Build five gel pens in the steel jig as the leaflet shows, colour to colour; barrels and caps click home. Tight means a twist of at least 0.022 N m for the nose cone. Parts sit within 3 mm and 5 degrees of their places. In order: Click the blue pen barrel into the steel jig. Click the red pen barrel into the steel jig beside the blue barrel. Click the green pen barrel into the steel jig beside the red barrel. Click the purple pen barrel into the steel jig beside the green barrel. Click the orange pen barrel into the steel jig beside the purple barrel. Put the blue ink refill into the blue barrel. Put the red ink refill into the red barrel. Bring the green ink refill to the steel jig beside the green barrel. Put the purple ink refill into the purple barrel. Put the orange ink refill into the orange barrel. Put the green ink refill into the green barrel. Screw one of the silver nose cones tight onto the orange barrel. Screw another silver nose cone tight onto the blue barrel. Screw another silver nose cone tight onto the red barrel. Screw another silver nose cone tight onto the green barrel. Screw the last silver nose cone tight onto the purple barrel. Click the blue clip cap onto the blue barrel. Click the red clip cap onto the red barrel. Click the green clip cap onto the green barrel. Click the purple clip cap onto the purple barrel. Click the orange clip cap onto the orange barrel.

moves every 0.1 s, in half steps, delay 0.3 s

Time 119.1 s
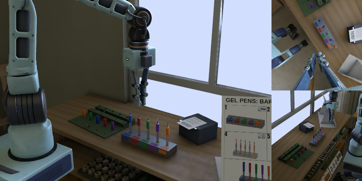C520 R502601500500600500582500558010e425502469

R501498501500496500500e488502539
R502496504500494500500e496502516
R501494499e508500480
R500494497e516498451
R500496500500498500500e524500440
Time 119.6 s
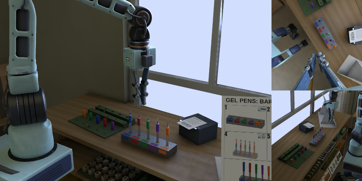C520 R502600501500600500580500559010e424502473

R501502501500496500500e530504440
R506502503500492500500e520504473
R507498504501488501500e506500506
R509494505500486500500e499500518
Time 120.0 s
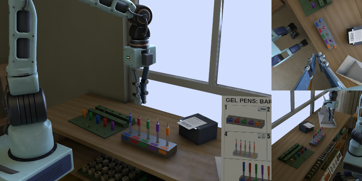C520 R503599501500600500579500561010e427502465

R510492504499484499500e499500516
R509494503500484500500e502500513
R507496504500484500500e503500508
R509498503500484500500e504500507
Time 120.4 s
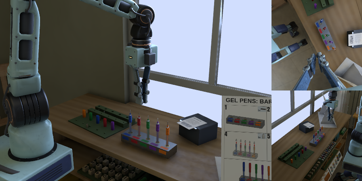C520 R504599501500600500574500567010e429503463

R509500503500484500500e506500508
R509500505500484500500e507500507
R509500505500484500500e506502506
R509502503500482500500e504502507
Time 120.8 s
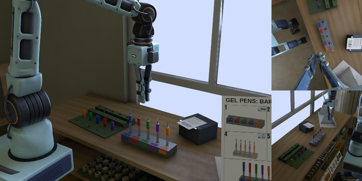C520 R506598502500600500565500576010e430503465

R509504503500482500500e505500510
R509502503501484499500e506500508
R509502503499484499500e504500507
R509504503499486499500e506502508
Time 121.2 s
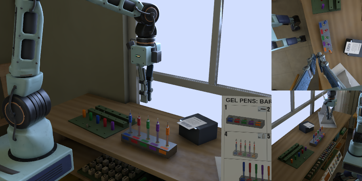C520 R508598503500600500555500584010e432503467

R507504504500486500500e505502510
R507502504500486500500e505502510
R506502503500486500500e505500510
R506502503500488500500
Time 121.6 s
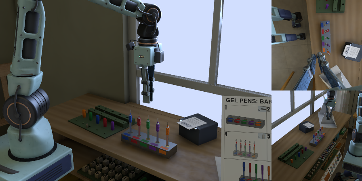C520 R510599503500600500544500590010e433503469

R507502501501488499500
R507502501500490500500e502502510
R504502501500492500500e500502514
R503500506500492500500e499502510
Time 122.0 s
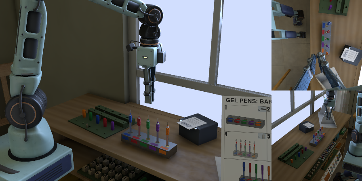C520 R511600504500600500535500594010e434503470

R503500500500494500500e500500506
R503500500500494500500
hold
hold
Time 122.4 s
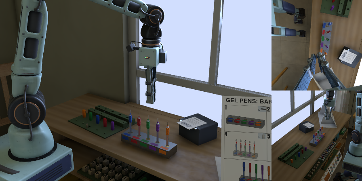C520 R512600505500600500528500596010e435504472

hold
R510506504500494500500
R520512508500486500500
R529516513500476500500
